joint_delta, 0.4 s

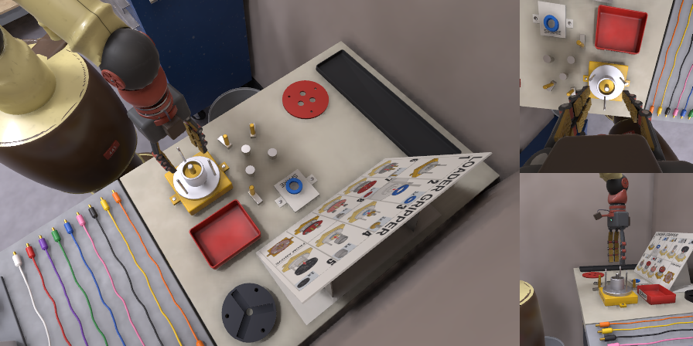R joints -2 1 33 101 -1 43 20, 524 13 168, 2 -1 -100, -30 -95 0, 67. Torso joints 255. Base. Camera 851 -189 784, -23 35 -91, 89 45 -5

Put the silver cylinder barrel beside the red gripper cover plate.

R500522519500505466505500 B500500500
